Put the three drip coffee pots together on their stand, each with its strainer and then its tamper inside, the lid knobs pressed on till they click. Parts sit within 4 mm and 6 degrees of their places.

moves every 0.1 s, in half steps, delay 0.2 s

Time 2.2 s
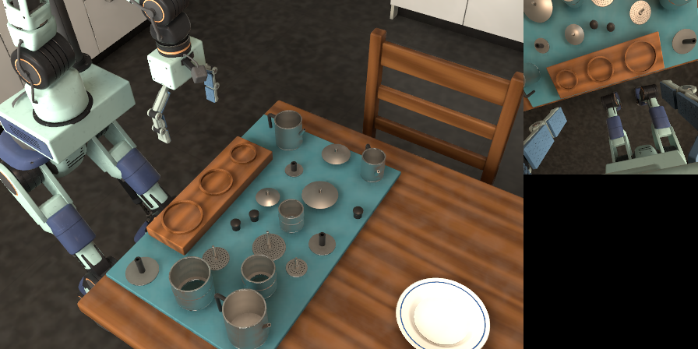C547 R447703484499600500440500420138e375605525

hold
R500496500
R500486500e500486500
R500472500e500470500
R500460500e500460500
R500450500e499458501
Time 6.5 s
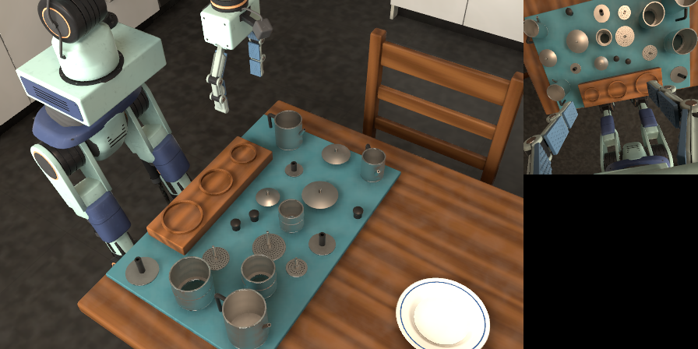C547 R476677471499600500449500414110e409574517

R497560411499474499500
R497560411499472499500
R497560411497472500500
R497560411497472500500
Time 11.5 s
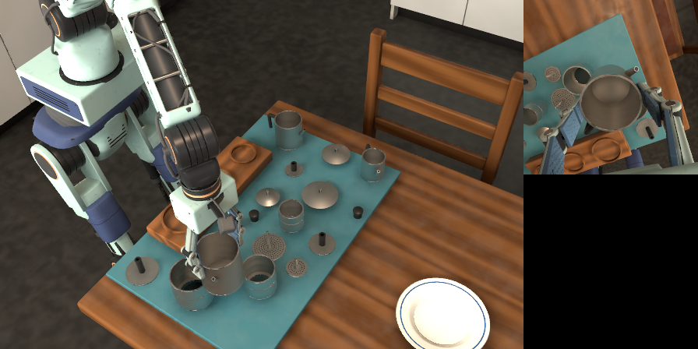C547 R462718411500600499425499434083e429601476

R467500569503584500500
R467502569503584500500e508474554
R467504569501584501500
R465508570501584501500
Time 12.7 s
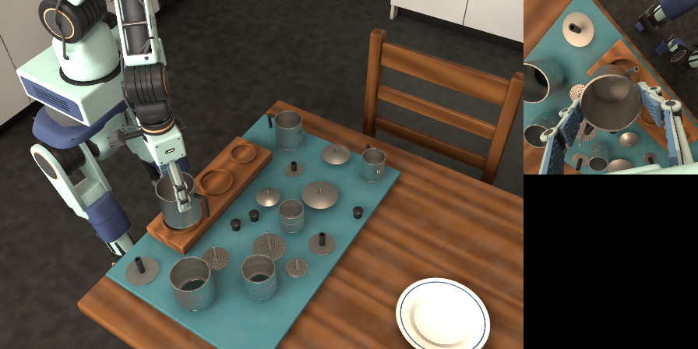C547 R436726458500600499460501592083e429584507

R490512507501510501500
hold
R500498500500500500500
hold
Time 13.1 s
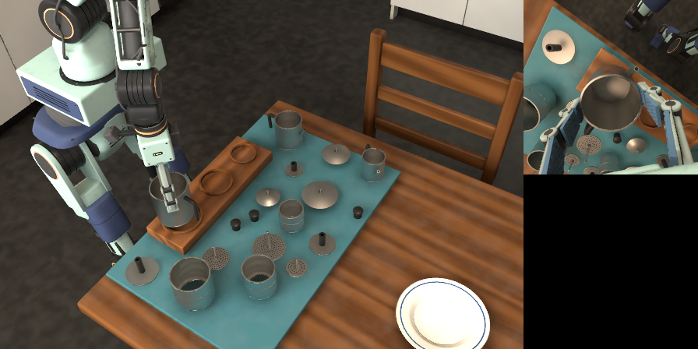C547 R432730461499600500475500597083e429585506

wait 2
R510508504
R518518507
R516522504
R507520501
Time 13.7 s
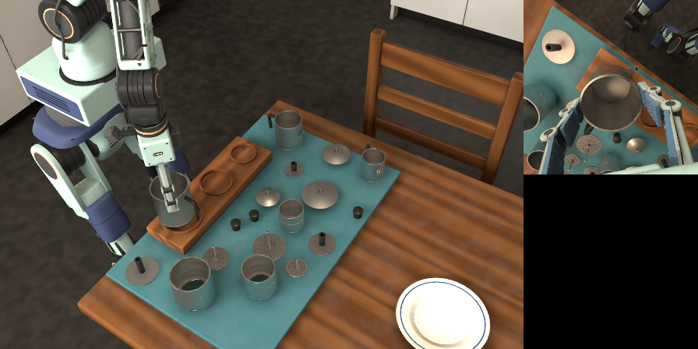C547 R433731462500600500475500597083e430585506

R500518500
R499516501
R500510500
hold
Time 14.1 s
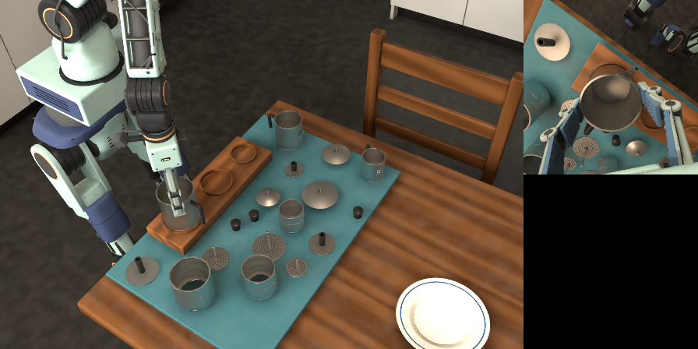C547 R435736462499600500475500597083e433588503

hold
R497504500500500500513
hold
hold
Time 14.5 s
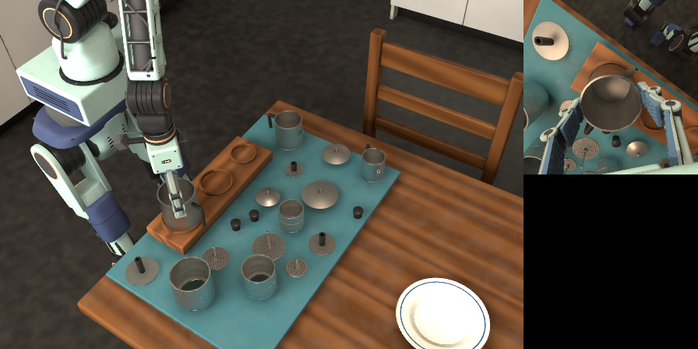C547 R435737462500600500475500597083e433589502

hold
hold
hold
R500480500
R501462501
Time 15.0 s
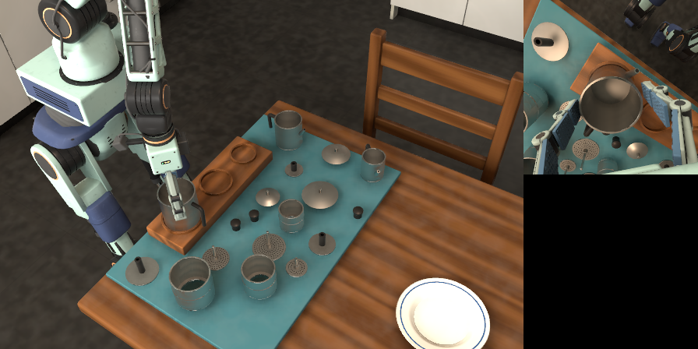C547 R435737462500600500475500597096e433589501

R506456509500498500500
R514458517500494500500
R536468537500484500500
R557480559500472500500
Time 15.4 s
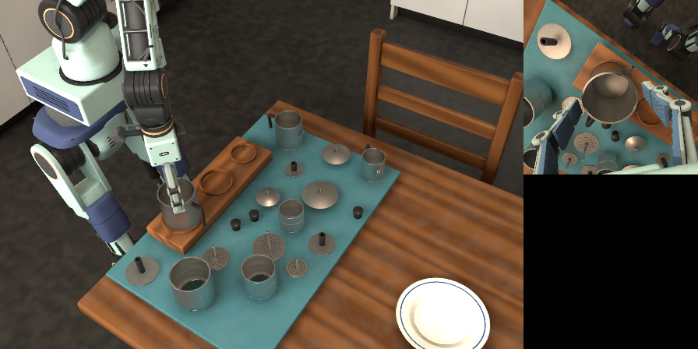C547 R436731463500600500475500597096e431585507

R569490570500462500500
R571498573500458500500
R573502574500456500500
R574506576500454500500
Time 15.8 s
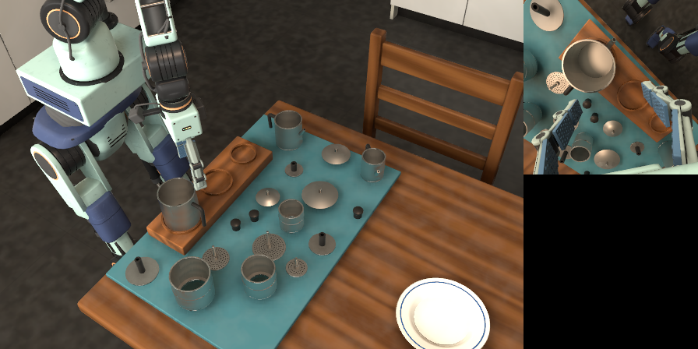C547 R447726474500600500456500590096e428582518

R573508574501452499500
R571510573501450499500
R571512573501450499500
R571512576501452499500
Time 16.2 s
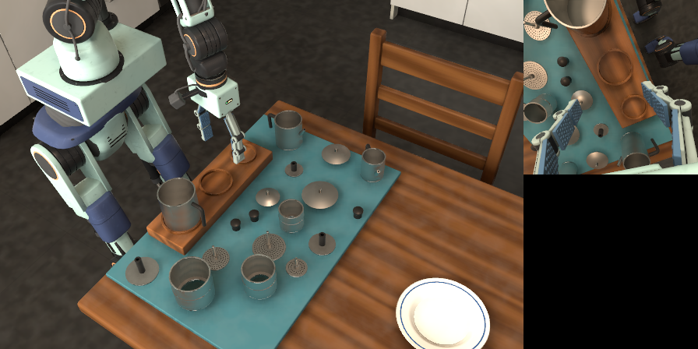C547 R463727490500600500428500569096e432583526

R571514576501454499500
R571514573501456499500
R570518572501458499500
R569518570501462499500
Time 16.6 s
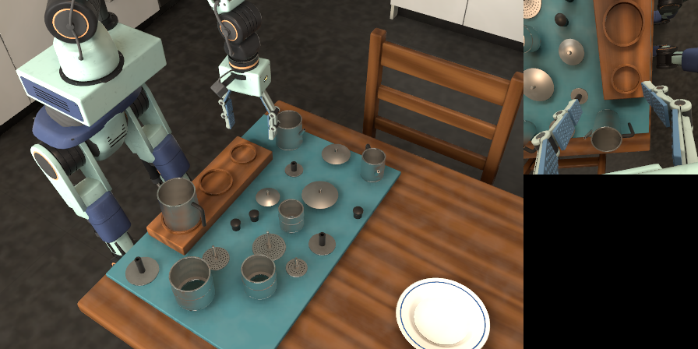C547 R478730507500600500407500538096e438586532

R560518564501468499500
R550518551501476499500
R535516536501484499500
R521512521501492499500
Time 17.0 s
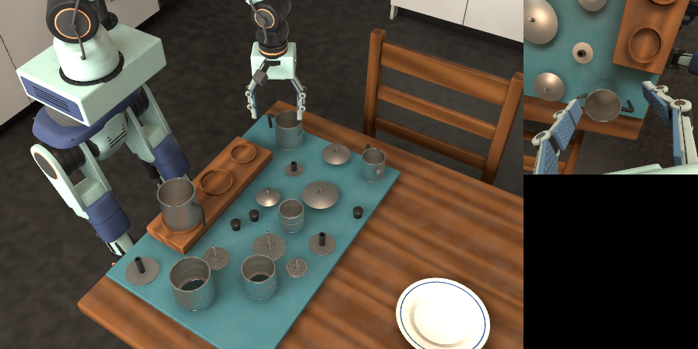C547 R493734522499600500400499509096e445592538

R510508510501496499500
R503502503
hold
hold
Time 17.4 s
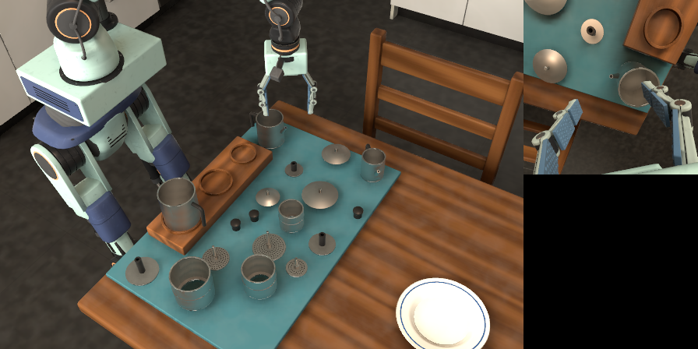C547 R499737528499600500400499501096e449596540

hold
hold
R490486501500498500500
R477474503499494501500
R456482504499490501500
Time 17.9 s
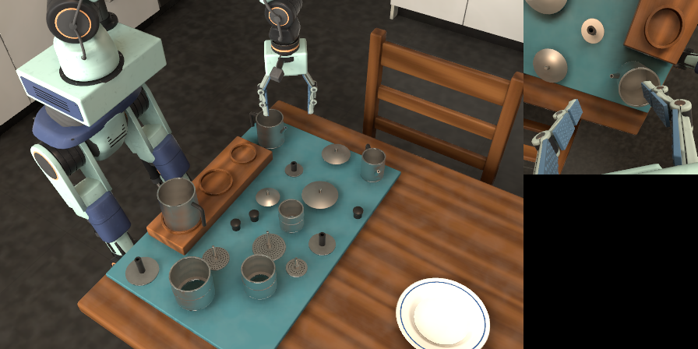C547 R499736528500600501400500501096e448596540

R445500506499488501500
R455514505500492500500
R475518503500496500500
R489512500499498501500
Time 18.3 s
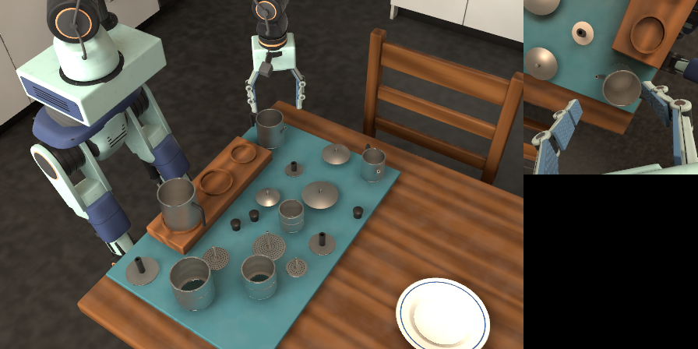C547 R490733528499600500400499494096e443591540

hold
hold
hold
R501516501500500500490
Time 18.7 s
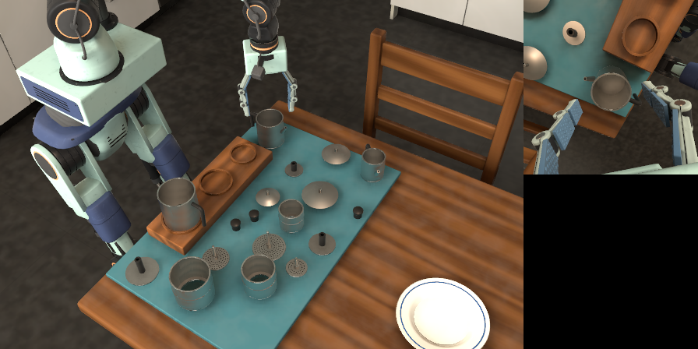C547 R487736529499600499400499492096e443591540

R500532503
R500542503
R500542500
R501534499
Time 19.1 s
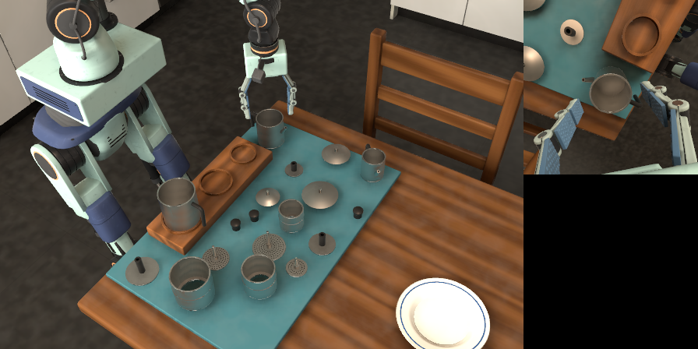C547 R487739529499600499400499492089e445593540

R501524501
R500512500
hold
hold
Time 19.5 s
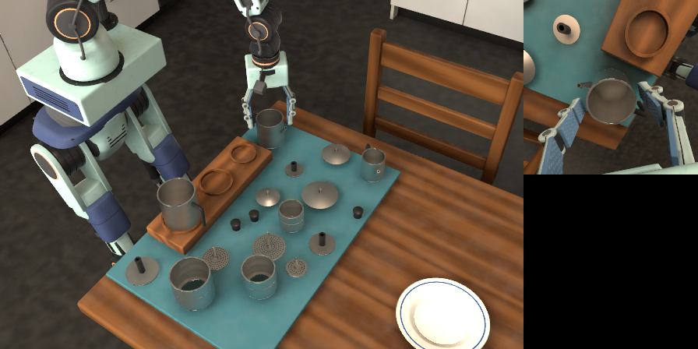C547 R487747529499600499400499492086e451598539

R500500500500500500474
hold
hold
hold
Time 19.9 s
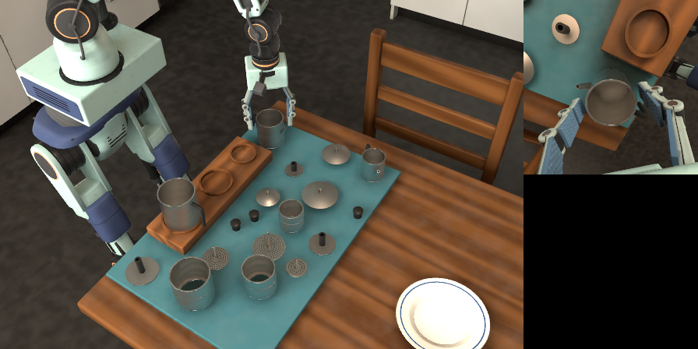C547 R487747529499600499400499492086e451598539

hold
hold
hold
hold
